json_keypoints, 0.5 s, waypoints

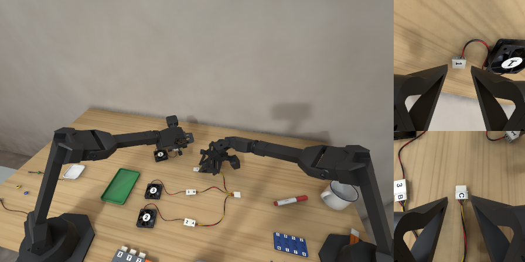R 387 21 29, 1 52 -85, 100 -3 0, 36. L 495 152 34, 46 19 -87, -39 92 0, 36. Camera -77 6 674, 73 5 -68, 7 -100 0
{"right": {"points": [385.7, -41.5, 131.0, 359.1, 22.1, 28.8, 415.1, 20.6, 28.7]}, "left": {"points": [440.2, 128.4, 137.6, 484.6, 177.4, 33.6, 506.3, 125.7, 33.5]}}

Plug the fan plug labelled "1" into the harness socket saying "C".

{"right": {"points": [387.6, -37.5, 113.8, 362.0, 27.2, 12.0, 418.0, 24.8, 11.9]}, "left": {"points": [446.9, 130.7, 119.4, 491.7, 178.6, 15.0, 513.4, 126.7, 15.7]}}
